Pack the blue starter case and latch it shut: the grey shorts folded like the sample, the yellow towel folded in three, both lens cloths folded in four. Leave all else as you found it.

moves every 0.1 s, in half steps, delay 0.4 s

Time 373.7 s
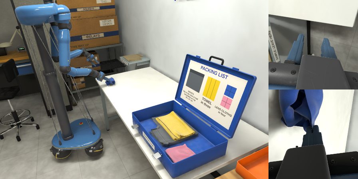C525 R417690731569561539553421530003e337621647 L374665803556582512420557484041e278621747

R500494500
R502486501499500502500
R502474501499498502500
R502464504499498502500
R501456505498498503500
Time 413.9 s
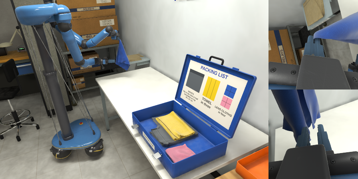C525 R435648770600507502502500400021e357619694 L451589778529557577480582447002e364591746

hold
hold
hold
hold
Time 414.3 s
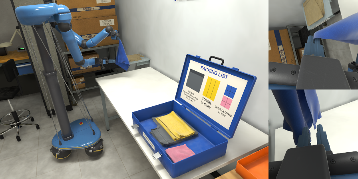C525 R435648770600507503503500400018e357619694 L451589778529557577480582447002e364591746

hold
hold
hold
hold
hold
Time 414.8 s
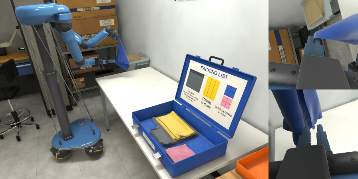C525 R435648770600507503503500400018e357619694 L451589778529557577480582447002e364591746

hold
hold
hold
hold
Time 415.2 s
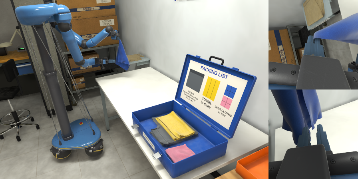C525 R435648770600507503503500400018e357619694 L451589778529557577480582447002e364591746

hold
R502500501
R504500500
R512500500
R516502500
R521502500
R524502502
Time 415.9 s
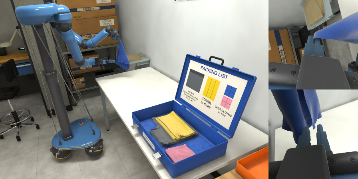C525 R435648770600507503503500400018e357619695 L451589778529557577480582447002e364591746

R524502502
R523502500
R521502500
R518502501
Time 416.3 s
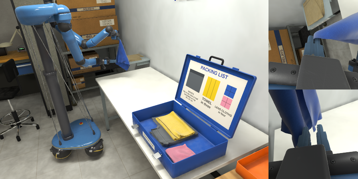C525 R440648770600507502503500400018e359619696 L451589778529557577480582447002e364591746

R513500501
R507498500
hold
R500500500
